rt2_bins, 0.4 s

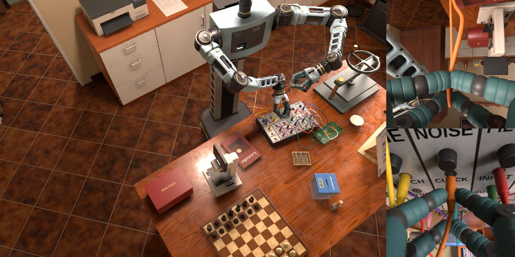R 432 115 857, 64 -5 -76, 7 100 0, 5, tips 19 -10 131, 19 11 132, -19 5 130, -19 -5 130. L 426 115 1117, -7 -86 -50, 100 -8 0, 0, tips 19 5 109, 19 -6 108, -19 -7 129, -19 6 129. Base. Camera 1139 -649 2265, -51 14 -85, 37 93 -6

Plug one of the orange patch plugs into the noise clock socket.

0 130 127 129 128 128 128 255 128 128 128 128 128 128 128 128 128 128 128 128 128 128 128 128 128 128 255 128 128 128 128 128 128 128 128 128 128 128 128 128 128 128
